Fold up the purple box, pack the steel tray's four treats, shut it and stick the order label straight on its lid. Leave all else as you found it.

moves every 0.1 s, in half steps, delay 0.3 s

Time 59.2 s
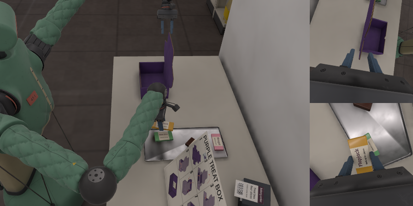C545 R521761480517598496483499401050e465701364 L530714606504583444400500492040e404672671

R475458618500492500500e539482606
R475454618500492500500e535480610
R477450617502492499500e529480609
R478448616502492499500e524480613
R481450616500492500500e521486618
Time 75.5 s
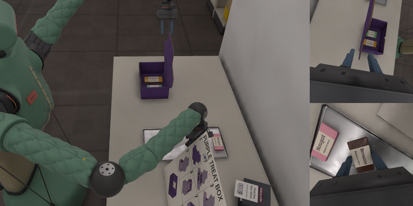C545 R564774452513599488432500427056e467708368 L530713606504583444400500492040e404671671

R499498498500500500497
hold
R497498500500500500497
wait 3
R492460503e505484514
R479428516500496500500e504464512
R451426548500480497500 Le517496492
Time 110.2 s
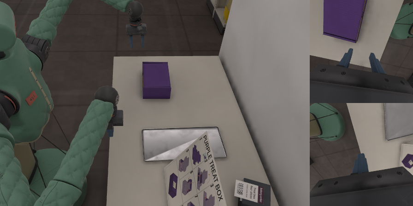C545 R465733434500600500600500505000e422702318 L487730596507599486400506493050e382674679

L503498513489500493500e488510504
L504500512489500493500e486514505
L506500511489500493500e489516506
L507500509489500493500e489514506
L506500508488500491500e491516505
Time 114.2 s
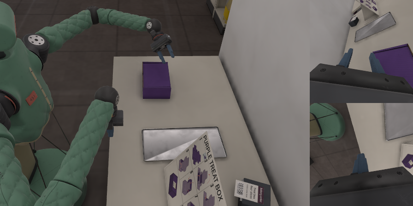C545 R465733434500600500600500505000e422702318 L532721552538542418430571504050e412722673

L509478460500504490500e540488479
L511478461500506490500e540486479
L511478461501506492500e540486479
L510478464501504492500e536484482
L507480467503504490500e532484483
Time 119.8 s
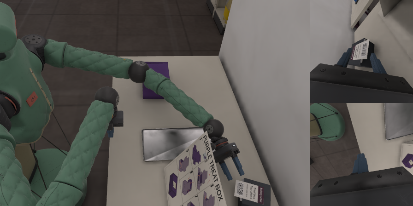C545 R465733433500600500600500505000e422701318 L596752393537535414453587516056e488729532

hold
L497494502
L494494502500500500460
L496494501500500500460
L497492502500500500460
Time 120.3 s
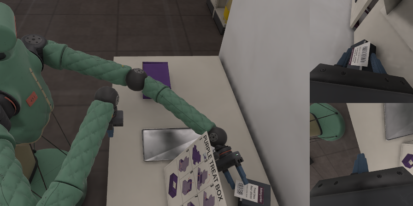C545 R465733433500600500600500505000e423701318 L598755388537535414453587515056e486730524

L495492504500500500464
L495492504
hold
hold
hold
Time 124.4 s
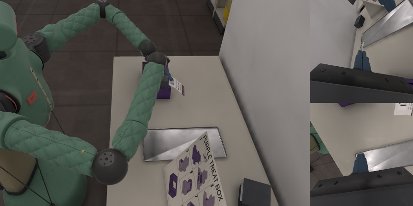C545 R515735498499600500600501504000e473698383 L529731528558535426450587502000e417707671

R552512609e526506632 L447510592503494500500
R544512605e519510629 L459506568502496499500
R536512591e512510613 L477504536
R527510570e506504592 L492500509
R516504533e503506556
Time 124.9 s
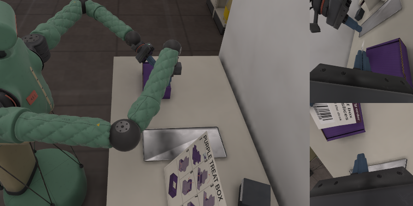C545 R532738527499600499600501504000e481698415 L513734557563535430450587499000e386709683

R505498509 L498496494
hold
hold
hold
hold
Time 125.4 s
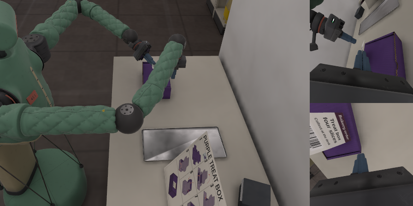C545 R537741540500600500600500504000e482698426 L511735560563535431450587499000e383709683

L499498496
R500498497 L499498493
hold
hold
hold
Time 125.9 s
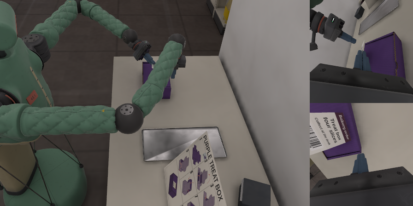C545 R537740540500600500600500504000e482698426 L511735560563535431450587499000e384709683

L495514496500498500500
L492530496
L484538495
R494498505 L476538496
R478510537 L475536494
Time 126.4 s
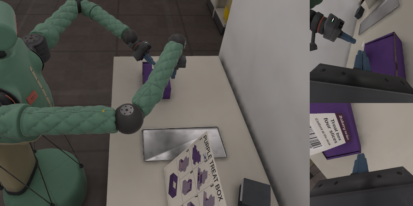C545 R537741540500600500600500504000e482698426 L511737560564535431450587498000e384710683

R462522572 L479532496
R454530591500502500500e498520585 L486524498
R455534588e496518586 L492516496
R468538553 L495508494
R478542514
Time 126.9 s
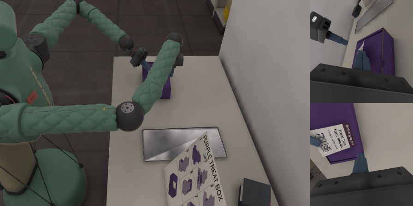C545 R533743548500600500600500504000e482700433 L507747560564535431450587498000e381711684

R491530495
R495522496
R497514500
R497510500 L496496498500500500513
hold
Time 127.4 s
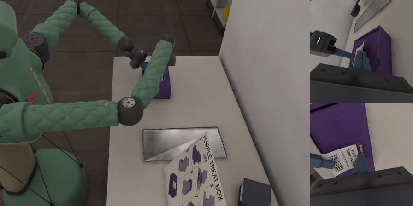C545 R526754560500600500600500503000e482706441 L506749559564535431450587498000e381712684

R499506498
hold
L498498497
hold
hold
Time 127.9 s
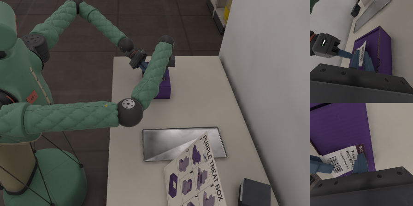C545 R526756560500600500600500503000e482706442 L506749560563535431450587498013e381712684

hold
L486490495
L472480494
L458468495
R497504500500500500528 L448462502500500500540
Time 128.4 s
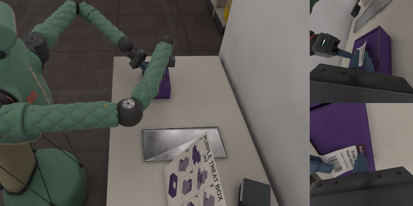C545 R526756560500600500600500503000e482706442 L506749560563535431450587498013e380712684

R494488499 L448460530500500500540
R490472497 L452462565500500500540
R464462495 L452460585500500500540
R422468495e501490489 L450456592500500500540e388512496
R421490493e501500489 L455458583500500500540
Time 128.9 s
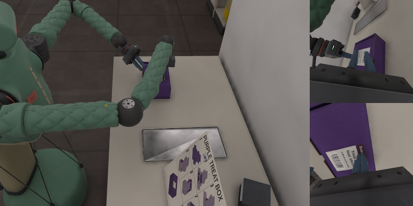C545 R525754561500600500600500503021e482705442 L494741565564535431450587498040e362711686

R452516494e501516502 L461464571
R482530499e500522510 L476482544500502500500
R497526500 L492492516
R500518497
R498514497
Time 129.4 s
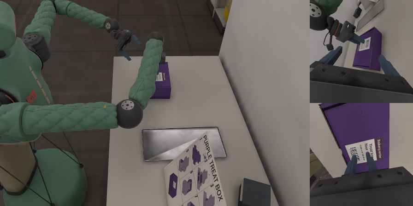C545 R511753560500600500600500503028e482705437 L483732587564535432450587498109e337715685

R496510498
R496510498 L498496497
R496510498500500497500
R496510498500498490500
R496508498500498490500
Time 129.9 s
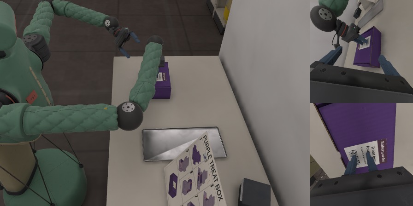C545 R511756560501600500600499503028e482707437 L482731588563535431450587498109e336715685

hold
hold
hold
hold
hold
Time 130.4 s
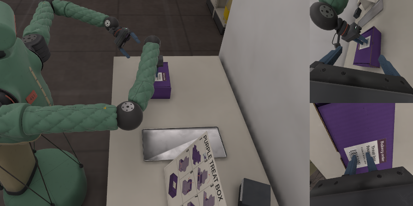C545 R511756560506600500600494503028e482705436 L483731588563535431450587498109e336715685

hold
R497460492500500497540
R496412478500500497540 L499496498
R487396441500500500540e498450458
R479414405500500500540e497462421 L495494496
R479432382500500500540e493472399
R478444378500500500522
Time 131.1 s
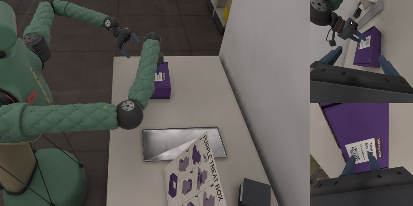C545 R511745557507600500600493503060e482698430 L483732588563535431450587498109e336715685

R481456394
R484464421
R490478455
hold
R498498497
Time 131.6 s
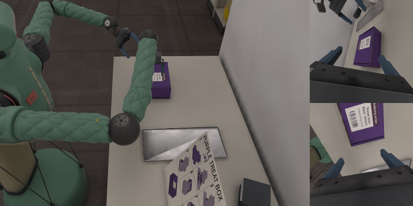C545 R506729528507600501600493503110e478692404 L483731588563535431450587498109e336715685

hold
hold
hold
hold
R496496498
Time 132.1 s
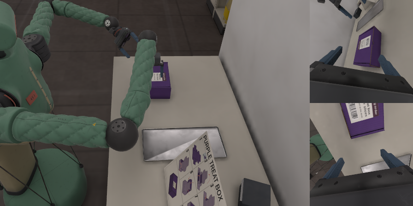C545 R505728525507600500600493503110e478692402 L483731588563535431450587498109e336715685

hold
R498498497
hold
hold
hold
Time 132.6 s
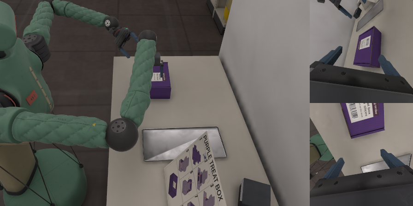C545 R505728525507600500600493503110e478692402 L483731588563535431450587498109e336715685

hold
hold
hold
hold
hold
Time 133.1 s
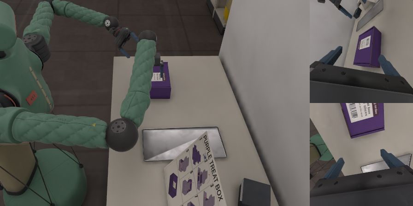C545 R505728524507600500600493503110e478692402 L483731588563535431450587498109e336715685

done
